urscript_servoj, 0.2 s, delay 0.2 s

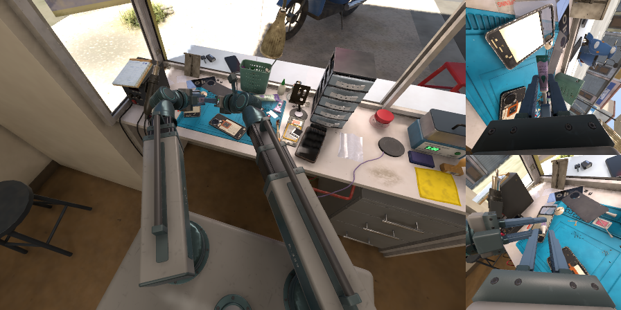R joints -33 64 64 39 -40 166, 591 300 104, 42 76 -50, 61 -64 -46, 20. L joints 30 17 17 41 -54 -128, 611 347 77, 77 -17 -62, 64 17 75, 20. Torso joints 515. Camera 27 22 672, 51 16 -84, 31 -95 0
servoj([-0.5809, 0.064, 0.064, 0.6759, -0.7015, 2.8950]) # right
rq_move(191) # right
servoj([0.5206, 0.017, 0.017, 0.7092, -0.9454, -2.2339]) # left
rq_move(192) # left
set_torso([0.515])

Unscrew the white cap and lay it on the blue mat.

servoj([-0.5895, 0.074, 0.074, 0.6440, -0.7353, 2.9010]) # right
servoj([0.5173, 0.017, 0.017, 0.7012, -0.9381, -2.1803]) # left
rq_move(217) # left
